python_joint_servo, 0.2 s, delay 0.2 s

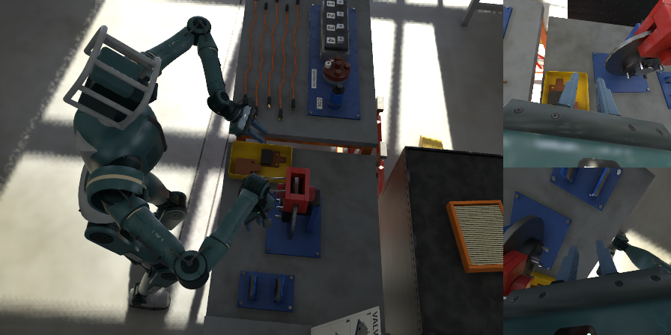R joints 91 49 -85 107 -91 98 113, 446 -225 243, 1 -8 -100, -82 -57 3, 30. L joints 89 52 -100 131 -149 63 78, 486 126 241, 75 -23 -62, -30 -95 0, 28. Torso joints 406. Base. Camera 346 -984 1742, 5 54 -84, 100 -2 5
right.servo_j([1.582, 0.860, -1.490, 1.869, -1.592, 1.715, 1.968])
right.gripper.move(0.030)
left.servo_j([1.557, 0.913, -1.752, 2.285, -2.594, 1.102, 1.363])
left.gripper.move(0.028)
torso.move(0.406)
base.move(0.000, 0.000, 0.000)

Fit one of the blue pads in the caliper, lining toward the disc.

right.servo_j([1.714, 0.797, -1.828, 1.800, -1.696, 1.750, 2.252])
left.servo_j([1.561, 0.913, -1.754, 2.285, -2.590, 1.101, 1.364])
torso.move(0.405)
